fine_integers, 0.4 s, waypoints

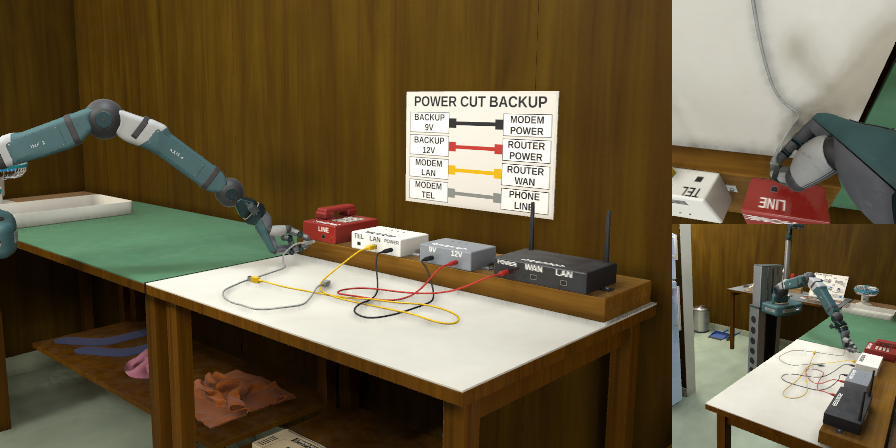R 848 -170 59, 94 -33 -12, -4 22 -97, 1, tips 15 35 124, 16 57 125, 7 45 63. Base. Camera 73 -1992 453, 42 89 -17, 90 -43 -1
84815,-16969,5882,-9173,16184,-12535,52,1451,3530,12383,1635,5678,12497,671,4486,6297,0,0,0

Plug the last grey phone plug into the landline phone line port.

87060,-16543,6615,-9629,15384,-12745,0,1515,4225,12184,1734,4987,12248,665,4486,6370,5,0,5
